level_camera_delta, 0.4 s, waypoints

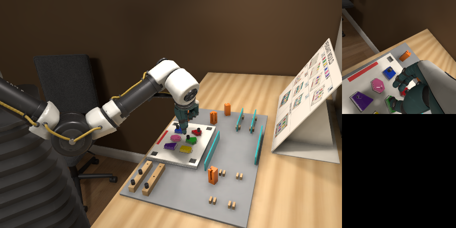R -6 473 741, 0 100 0, 6 0 100, 21, tips 13 28 125, 24 64 125, 7 64 125, -10 40 66, -21 39 59. Base. Camera 559, -5 49 87, 99 10 0

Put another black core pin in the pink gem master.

R388497381500500500498t502502499i500500500m500500500r500500499l500500500 B500500500
